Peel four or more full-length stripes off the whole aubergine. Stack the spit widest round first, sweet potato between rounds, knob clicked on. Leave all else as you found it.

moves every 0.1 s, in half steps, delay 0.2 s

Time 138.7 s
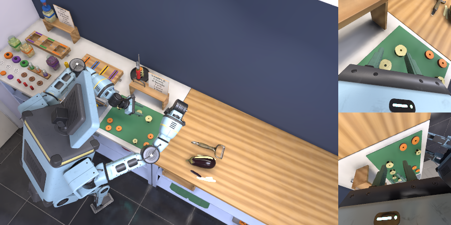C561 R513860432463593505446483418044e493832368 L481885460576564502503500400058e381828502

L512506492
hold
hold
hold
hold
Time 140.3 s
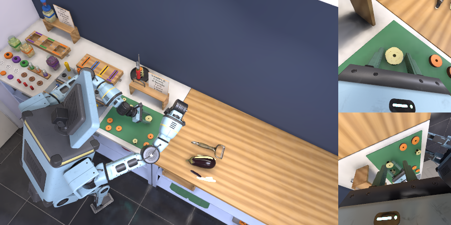C561 R513860432463593505446483418044e493832368 L489898456577564502503500400058e387837497

L500500500500500500495
hold
L499500502500500500495
hold
L500500500500500500495
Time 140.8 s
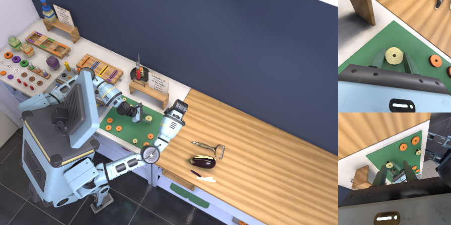C561 R513860432463593505446483418044e493832368 L489897456577564502503500400046e387837497

hold
L500498500500500500495
L500488500500500500504
L499472502
L492450508e490460509
L484432517e478446515
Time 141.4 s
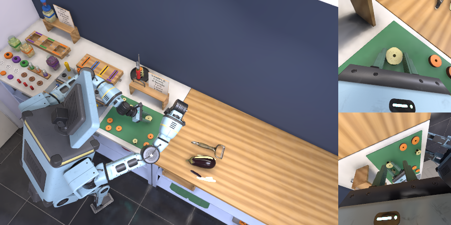C561 R513860432463593505446483418044e493832368 L489896456577564502503500400043e387835498

L468424534e456442527
L454426550e437444534
L446430559e427444534
L446430559500498500500e425448528
Re500500500 L446428559e421450522
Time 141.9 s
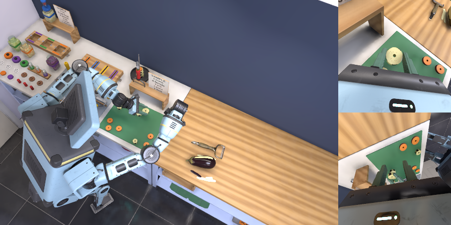C561 R513860432463593505446482418044e493832368 L481877465577564502503500400043e374820505

L444432559e420456518
L446428559e418456513
L446432559e420466509
L446430559498498499500e421472505
L446432559
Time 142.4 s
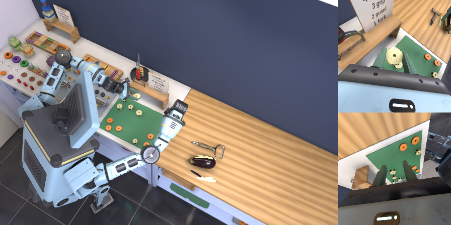C561 R513860432463593505446483418044e493832368 L466857482577564503504500400043e351808510

L447430562
L452434566
L462440577
L475450587501498503500
L494464595
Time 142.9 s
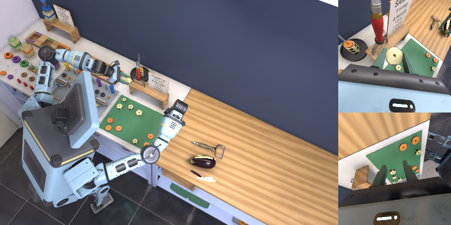C561 R512860432463593505446483418044e493832368 L452839500577564503505499400043e333806511

L511478601e516506503
L528494601e538508503
L540504598501498498500e555512504
L548512597e566516503
L548514595
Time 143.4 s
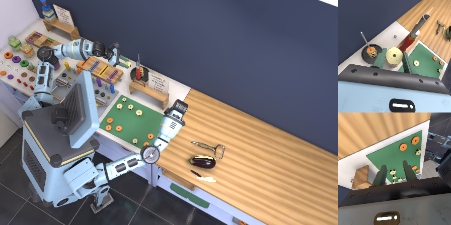C561 R512860432463593505446483418044e493832368 L455832526576565503505499400043e339809512

L545516587
L540514574
L530510552
L519506532
L509502515
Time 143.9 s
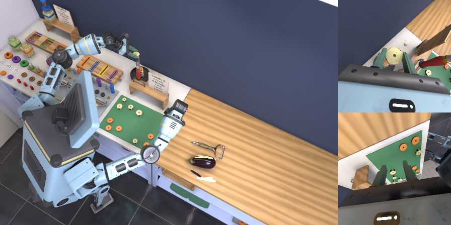C561 R513860433463593505446483418044e493832368 L467836549577564503506499400043e359814510

L502500505
hold
hold
L500508500
L500516500
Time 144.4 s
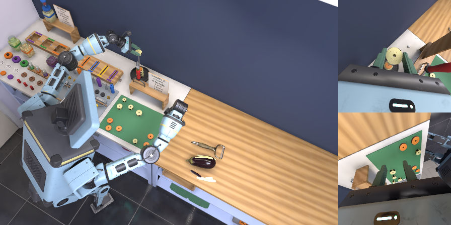C561 R513860432463593505446483418044e493832368 L469836552577564504506499400043e362815509

L502522501
L502526501
L500538500
L499554502
L499576502
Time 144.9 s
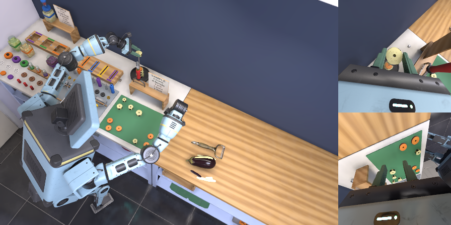C561 R512860432463593505446483418044e493832368 L469840552577563504506499400043e361817510

L500598500
L500610500
L499612502
L500602500
L498590499500500504500
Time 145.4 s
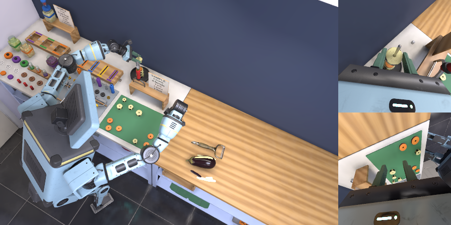C561 R512860432463593505446483418044e493832368 L469860552578563504506499400043e359828512

L498572499
L500556500
L500544500
L500538500e505510498
L498532499
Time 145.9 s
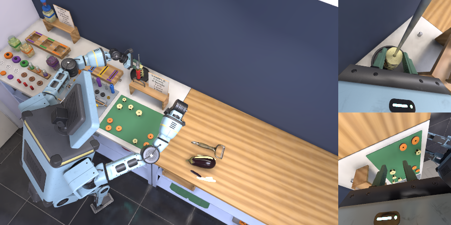C561 R512860432463593505446483418044e493832368 L469877552577563505506500400043e359835512

hold
hold
hold
L500516500
L500502500499502506511
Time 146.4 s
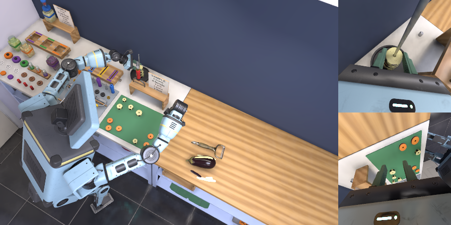C561 R512860432463593505446483418044e493832368 L469877552578562505507500400043e359835512

L500500500
L500494500499500502500
hold
L498498499
L491494501
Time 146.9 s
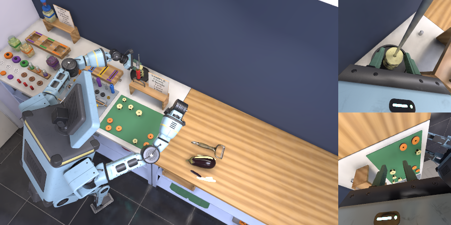C561 R512860432463593505446483418044e493832368 L469877552577564504506500400054e360834512

L479486498
L457474488
L439470476500500500496
L428484454
L427504432
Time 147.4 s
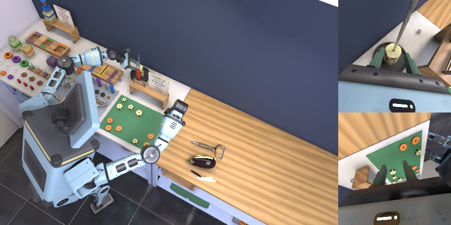C561 R513860432463593505446483418044e493832369 L460872549577564505506500400050e348830515

L434512417498504499500e411478499
L443510410498508499500e422486495
L455508402500514500500e440494494
L466508396499520502500
L480500391500526500500
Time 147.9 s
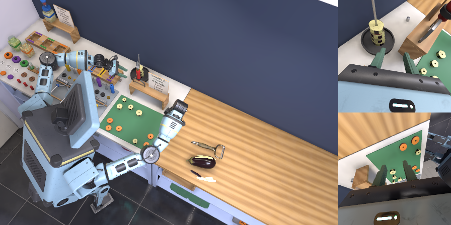C561 R512860432463593505446482418044e493832369 L443874527577564501501500400050e325825515

L487502388499530502500
L495500387497532501500
L499498386498532499500e513496501
L502498385500530500500
L501498387500530500500
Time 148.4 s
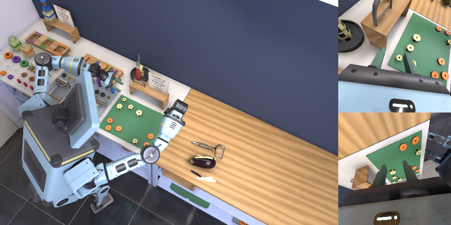C561 R513860432463593505446483418044e493832368 L439874494574564478472500404050e322825514

L501498387500530500500
L499498386500530500500
L498502388498530499500e542490503
L497510390498530499500
L498524394500530500500
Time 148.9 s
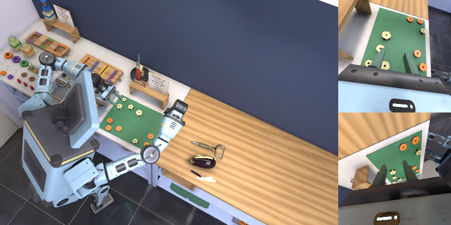C561 R513860432463593505446483418044e493832368 L438874463565564458446500416050e330824515

L497542401499530502500
L500550415499526502500
L498554434500522500500
L497542455500516500500
L498526473500510500500e528508497
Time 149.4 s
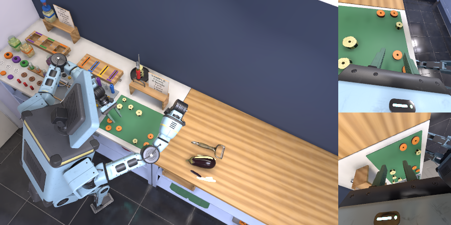C561 R513860432463593505446483418044e493832368 L437884441553564445428499430050e346828515

L498510488
L499502497
hold
hold
hold
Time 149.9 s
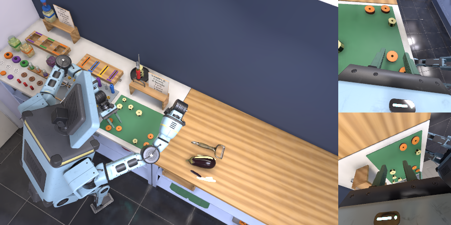C561 R512860432463593505446483418044e493832368 L436888437551564443425500434050e350829514

L503510497
L507522494
L510534491
L511540490
L506534492
L502524496
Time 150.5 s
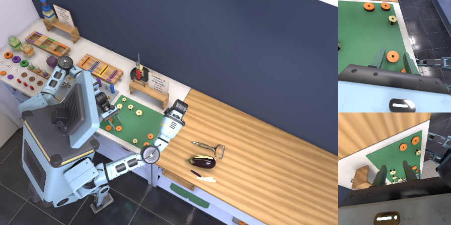C561 R513860432463593505446483418044e493832368 L438893436550564442425499434050e354833513

L500514500
hold
hold
L500500500500500500495
hold
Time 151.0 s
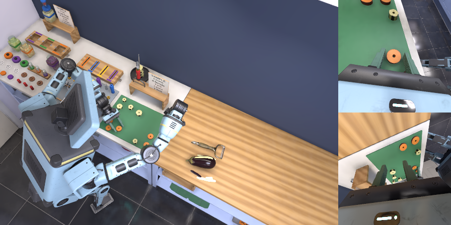C561 R513860432463593505446483418044e493832368 L439898435551564442425499434050e355835513

L500500500500500500495
hold
L500500500500500500495
hold
L500500500500500500495
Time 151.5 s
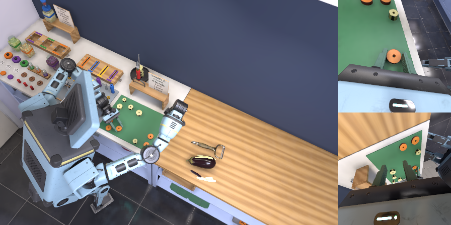C561 R513860432463593505446483418044e493832368 L439898435551564442425499434038e355835513

hold
L500498500500500500495
L500486500500500500504
L501470503e497478501
L502448516500498500500e486464503
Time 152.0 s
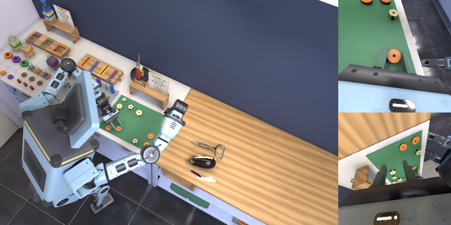C561 R513860432463593505446483418044e493832368 L438898435551564442425499434036e354835513

L505430533500494500500e472460503
L512428562500486500500
L517438588500480500500
L518442599498476499500
L519442602500472500500
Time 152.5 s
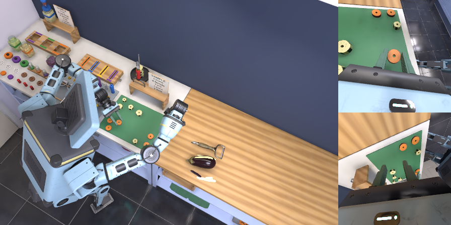C561 R513860432463593505446483418044e493832368 L441880448556564448432500427035e345826515

L520444600500470500500
L520442600500470500500e466472498
L519442602500470500500
L519442602502470501500
L517444601500470500500
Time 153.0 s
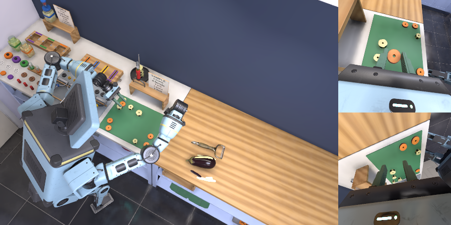C561 R513860432463593505446483418044e493832368 L446866473567564463452499412035e335821515

L517442601501470498500
L517444601502470501500
L517444601502470501500e507470494
L517444601500470500500
L518444604500470500500
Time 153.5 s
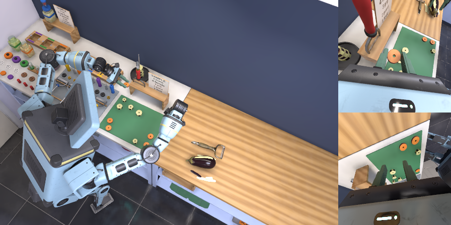C561 R512860432463593505446483418044e493832368 L452850501575564483478499402035e333815514

L521448603500472500500
L525456604503476499500
L531468605503484499500
L536482603500490500500
L540498594
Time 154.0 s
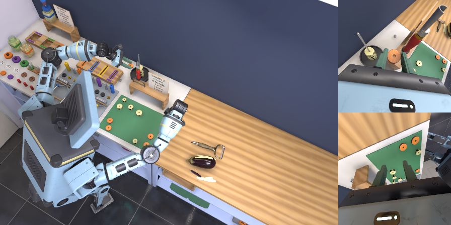C561 R512860432463593505446483418044e493832368 L458836529577564502503499400035e343811513

L539508580
L531512559
L521508537
L510504517
hold
